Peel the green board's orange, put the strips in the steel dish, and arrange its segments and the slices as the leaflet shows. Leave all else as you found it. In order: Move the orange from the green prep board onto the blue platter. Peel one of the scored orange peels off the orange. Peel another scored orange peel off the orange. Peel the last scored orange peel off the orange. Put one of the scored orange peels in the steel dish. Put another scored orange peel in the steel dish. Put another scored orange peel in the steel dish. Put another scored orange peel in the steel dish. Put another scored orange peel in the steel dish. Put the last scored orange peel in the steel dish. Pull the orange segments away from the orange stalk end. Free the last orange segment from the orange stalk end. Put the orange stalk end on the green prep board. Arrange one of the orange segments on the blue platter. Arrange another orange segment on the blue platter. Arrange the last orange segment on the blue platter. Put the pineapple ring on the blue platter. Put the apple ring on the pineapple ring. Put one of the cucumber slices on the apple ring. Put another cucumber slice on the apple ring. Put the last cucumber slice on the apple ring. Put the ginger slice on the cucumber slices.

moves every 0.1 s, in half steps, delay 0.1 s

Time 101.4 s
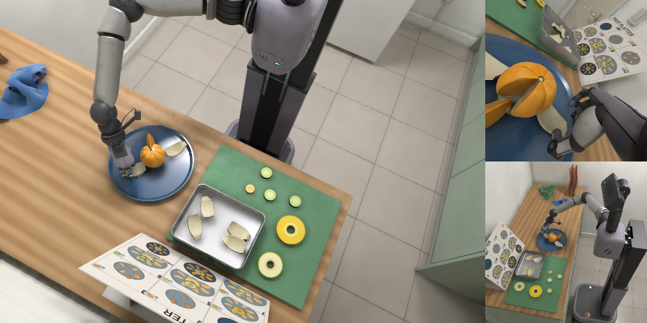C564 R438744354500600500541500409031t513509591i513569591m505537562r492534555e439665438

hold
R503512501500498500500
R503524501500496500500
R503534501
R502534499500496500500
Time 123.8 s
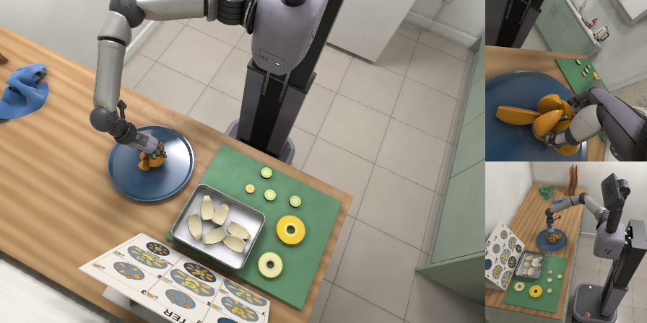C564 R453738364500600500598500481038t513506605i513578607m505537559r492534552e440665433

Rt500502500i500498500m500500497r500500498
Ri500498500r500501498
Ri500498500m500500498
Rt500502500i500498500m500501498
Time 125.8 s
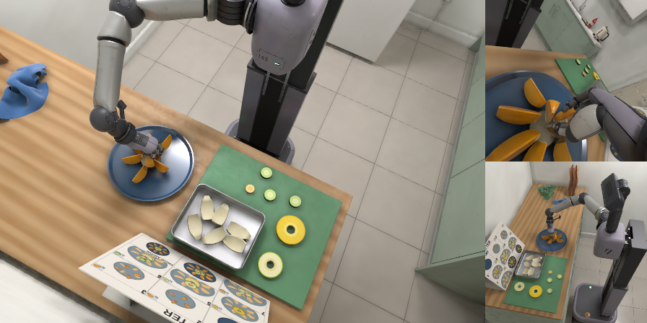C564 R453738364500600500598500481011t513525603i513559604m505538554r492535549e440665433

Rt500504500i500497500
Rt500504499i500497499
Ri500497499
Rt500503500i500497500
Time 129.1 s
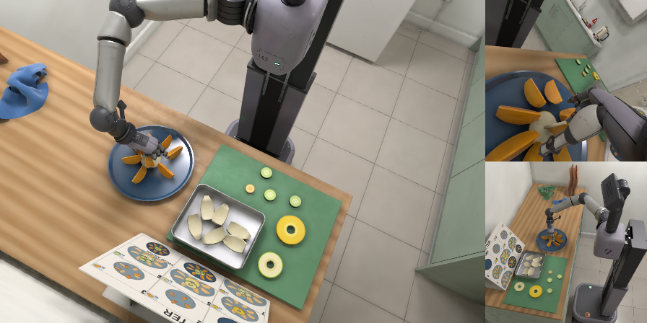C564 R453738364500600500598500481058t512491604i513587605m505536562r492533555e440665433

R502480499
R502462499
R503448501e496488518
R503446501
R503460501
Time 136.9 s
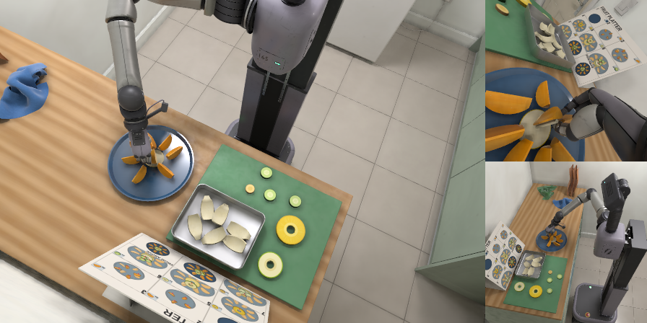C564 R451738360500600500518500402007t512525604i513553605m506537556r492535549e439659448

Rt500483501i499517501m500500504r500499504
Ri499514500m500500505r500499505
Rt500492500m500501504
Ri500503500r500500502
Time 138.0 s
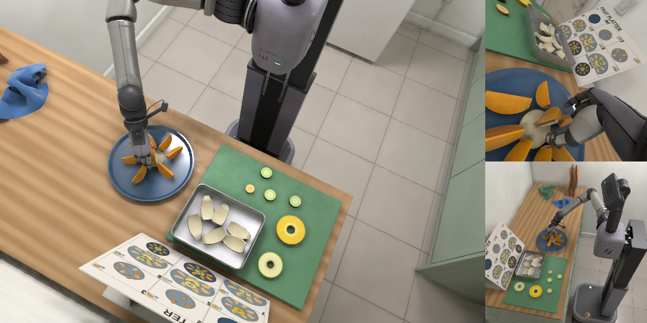C564 R451738360500600500518500402035t512507605i512572606m505537562r492534555e439659448

R504448499
R502460499
hold
R502490499
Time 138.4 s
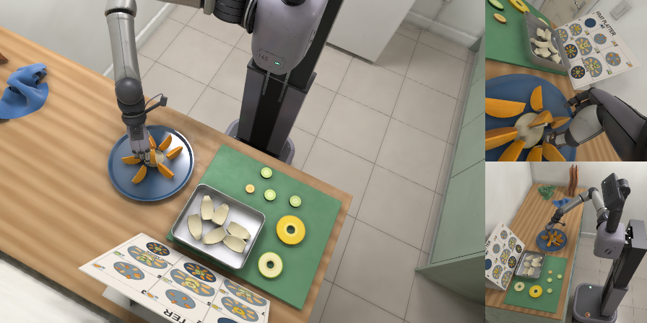C564 R451730360500600500518500402035t512507605i512572606m505537562r492534555e439657451

hold
hold
R506500511500506500500t500504500i500497500
R509500520500510500500t500511500i500490500
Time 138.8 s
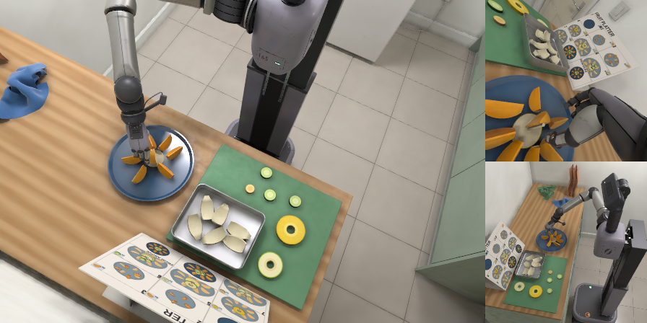C564 R451729360500600500518500402035t512507605i512572606m505537562r492534555e439657451

R512500530500514500500t500511500i500490500
R513498532500516500500t500511500i500488500
R513500534500516500500t500503500i500493500
R513500534500516500500t500503500
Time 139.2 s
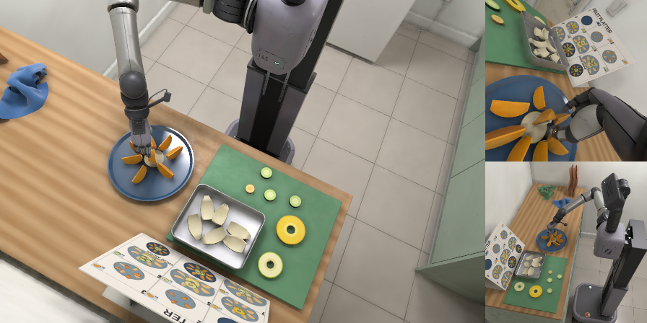C564 R452729364500600500511500401017t512518605i512560606m506537562r492534555e439658455

R513500534500516500500i500496499
R513500534500516500500t501508498i502491497m500500499r500500499
R513502534502518499500t500503500i500500499m500500501r500499500
R513502532500516500500t500501500i500502501r500499500
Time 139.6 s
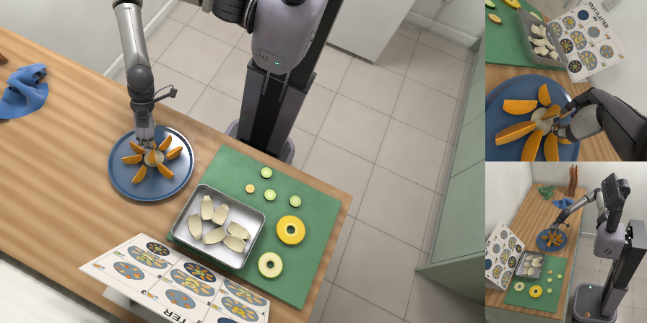C564 R454730370500600500502500400009t513523604i513552604m506537561r492534555e440661461

R510510524500514500500r500500501
R508518516
R504526507
R501526497
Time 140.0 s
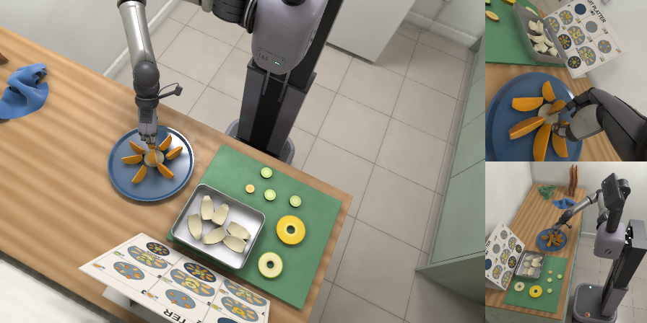C564 R455731373500600500495500400012t513522604i513556606m506537563r492534556e441663466

R501518491
R500510487
R502502487
R500500487501502502500
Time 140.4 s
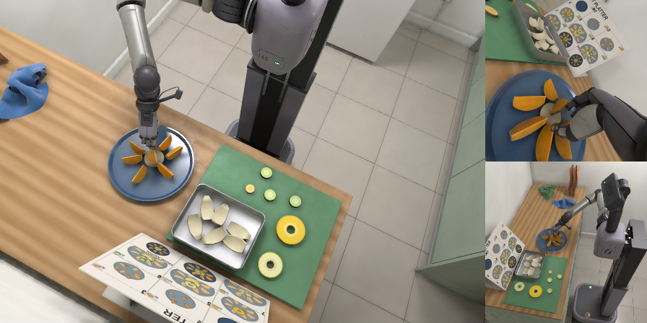C564 R455734372501600500495500400012t513522604i513556606m506537563r492534556e440663464

R500490487
R501482489
R500474487500500500500
R497470484
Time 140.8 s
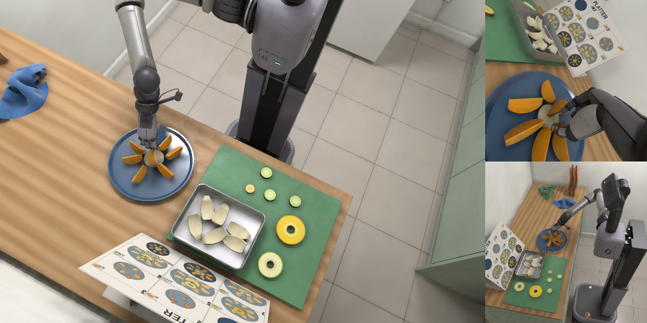C564 R455733371500600500494500400012t513522604i513556606m506537563r492534556e440661462

R491474473
R487482466
R490490470
hold
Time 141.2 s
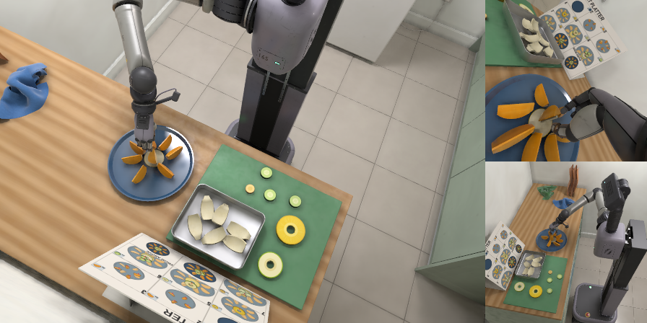C564 R453729367500600500494500400012t513522604i513556606m506537563r492534556e440660459

hold
hold
hold
R506502519
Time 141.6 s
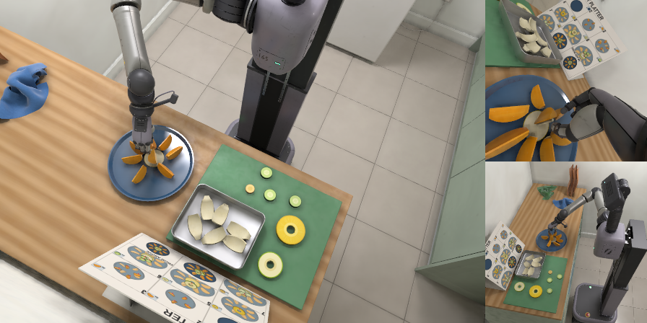C564 R453729365500600500494500400012t513522604i513556606m506537563r492534556e439658457

R512504536
R514506550
R517510551
R512516536
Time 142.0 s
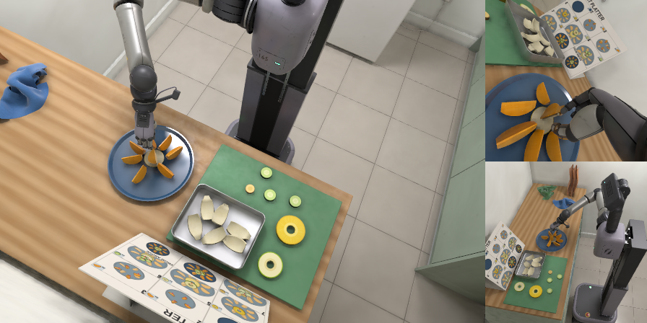C564 R454730370500600500494500400012t513522604i513556606m506537563r492534556e440661462

R509522520
R505524503
R502520493
R502512487
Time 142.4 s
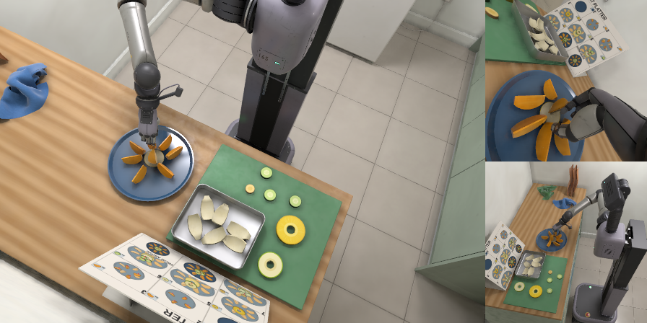C564 R455733374500600500494500400012t513522604i513556606m506537563r492534556e441663466

R503504482
R503498482
R500494481
R500492481
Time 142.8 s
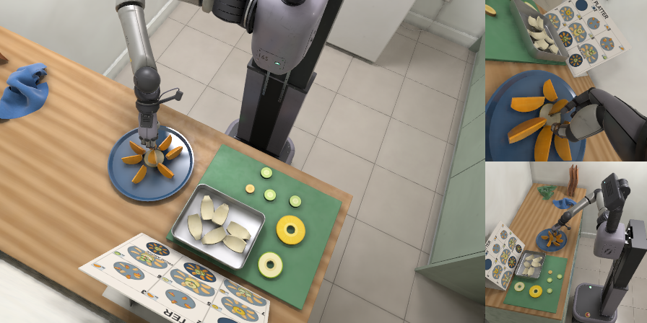C564 R455734371500600500494500400012t513522604i513556606m506537563r492534556e440662462

R500492481e497498484
R502494480
R503494482
R501490485
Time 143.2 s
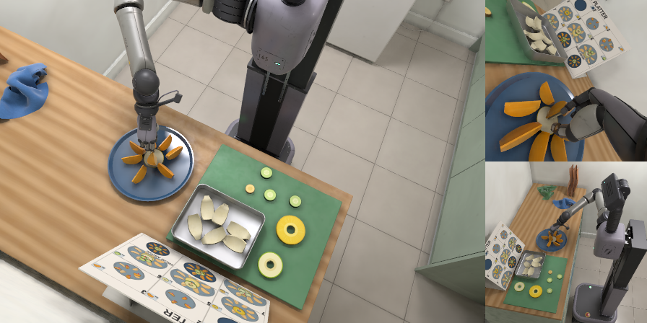C564 R455733369500600500494500400012t513522604i513556606m506537563r492534556e440661459

R500482487
R494476487
R487476487
R488482489
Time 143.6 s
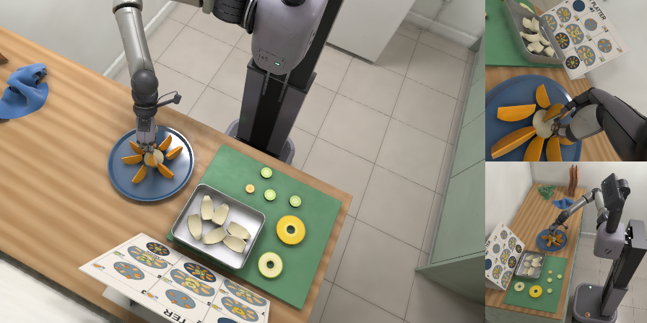C564 R454731366500600500494500400012t513522604i513556606m506537563r492534556e439660458

hold
hold
hold
hold
R501502497500484500500t500505500i500494500
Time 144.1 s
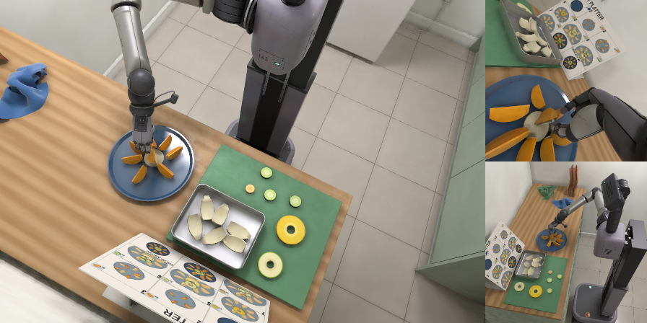C564 R453729365500600500494500400012t513522604i513556606m506537563r492534556e439659457

R503504497500468500500
R503506495500456500500t500505500i501493500
R503506495500450500500t500505500i501493500
R503506495500450500500t500504500i501493500
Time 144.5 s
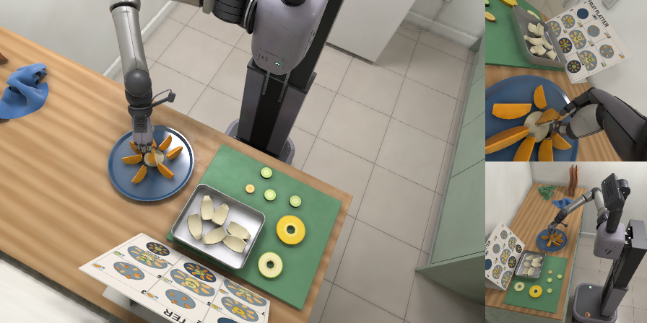C564 R453730365500600500506500400005t513526605i513551606m506537563r492534556e439659457

R503506495500450500500t500504500i501493499
R503504495498462501500t500505500
Rt500505500
Rt500505500
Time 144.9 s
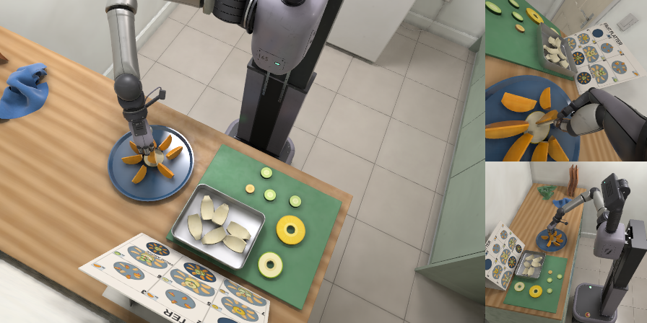C564 R453731364500600501531500405000t513531605i514543605m506537563r492534556e439658454

Rt500503499i500497499r500500499
Rt500505498i500495498m500500498r500500498
Ri501495498m500500497r500500497
hold
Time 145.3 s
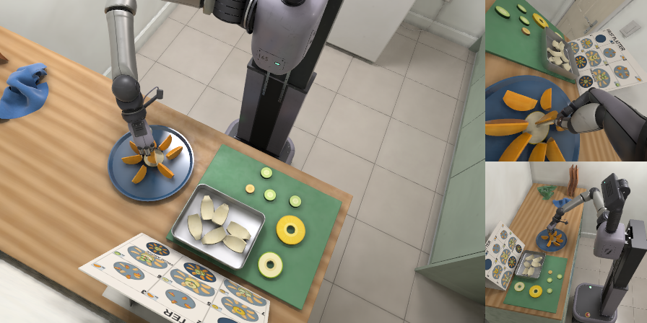C564 R453731364500600500536500407000t512533605i514542605m506537562r492534555e439658453

R504502499t500504499i500499500
R503506497
R503508497m500500501r500500501
R503510497t501507498i501497499m499500500r500501500
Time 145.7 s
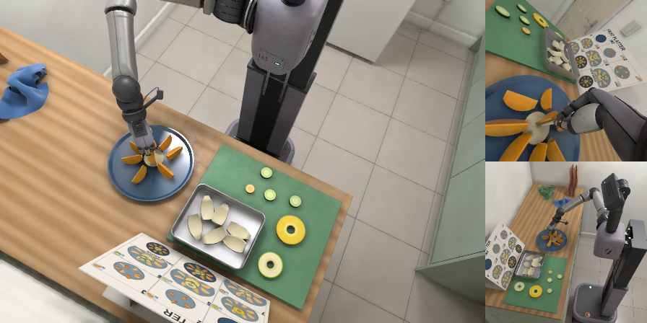C564 R453732364500600500535500407000t512532605i514542605m506537560r492534553e439658453

R504510499m500500499r500501499
R504510501m500500498
Rt501505498m500500498r500500498
hold
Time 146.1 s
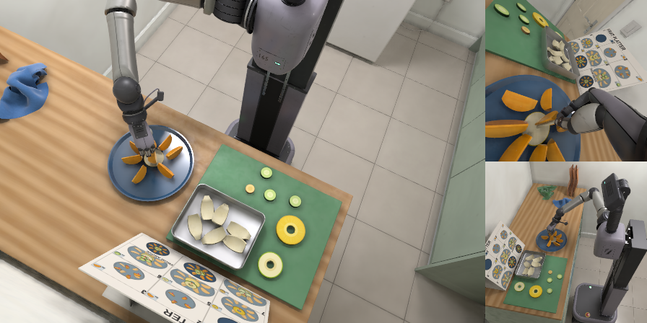C564 R453732364500600499535499406000t512533605i515542605m505537559r492535552e439658452

Rm500500499
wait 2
R501510504494500496500
R500510506485500492500i500498499
R500512506476500491500t500505499
R500512506473500490500t500504498
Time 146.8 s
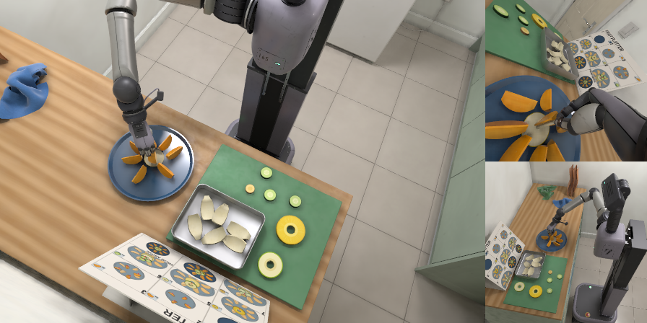C564 R453732364502600496535496407000t512533604i515541605m505537558r492535551e439659453

R499512504t501506498i501496498
R501510502488500496500t501509496i502491496m500500499r500500499
Rt501510496i502490496m500500497r500501498
hold
